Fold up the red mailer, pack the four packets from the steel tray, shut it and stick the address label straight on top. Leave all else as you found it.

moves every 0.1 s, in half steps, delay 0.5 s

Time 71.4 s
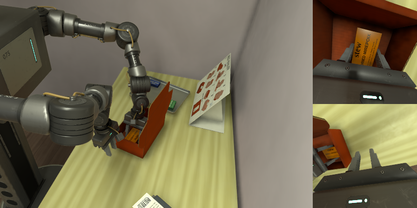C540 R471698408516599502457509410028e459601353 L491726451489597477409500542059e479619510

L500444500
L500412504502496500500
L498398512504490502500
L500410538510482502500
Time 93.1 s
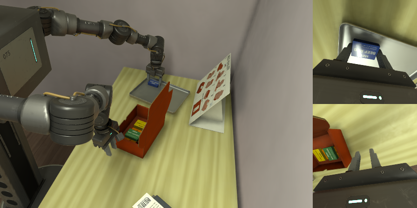C540 R471698408516599502457509410028e459601353 L518726572500600500591500458069e465632549

L500428450496500502500
L498446412492500504500
L496456392490500504500
L494458390490500504500e504464508
L490462392492500506500e508456494
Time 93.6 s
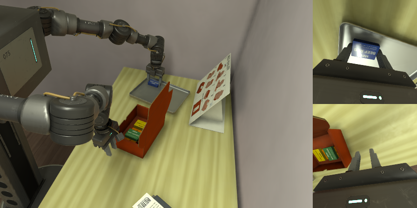C540 R472699408516599502457509410028e459601353 L518724571500600500591500458069e465630551

L486464392492500506500e510464488
L484464392492500504500e510470488
L482466392492500504500e514476484
L480470390e512476478
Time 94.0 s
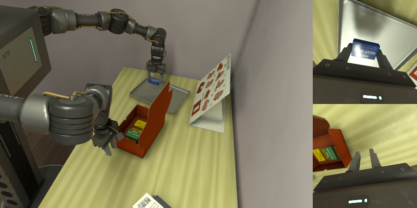C540 R471698408516599502457509410028e459601353 L517712556498600496591500458069e462621559

L478474390496500502500e520480474
L474476392496500502500e518486472
L472480394e522490466
L470488392
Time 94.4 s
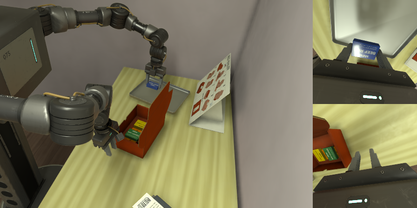C540 R471698408516599502457509410028e459601353 L514704533495599491591500458069e464613557

R500500500 L472500394502500498500
Re500500500 L474514396508500496500e532498430
L478528400510502496500e536498414
L488550416514502494500
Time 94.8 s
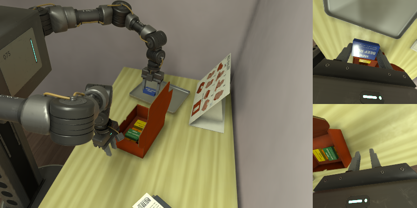C540 R471699408516599502457509410028e459602353 L509698510494599488591500458069e467609552

L498572436516500492500
L502582466512500494500
L502580490
L502564502
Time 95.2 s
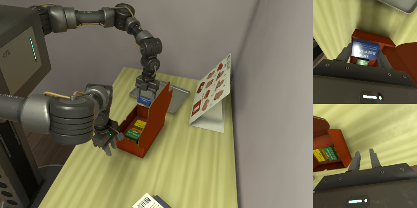C540 R472698408516599502457509410028e459601353 L503698487495599490591500458069e473608540

L500542502
L500520500
hold
hold
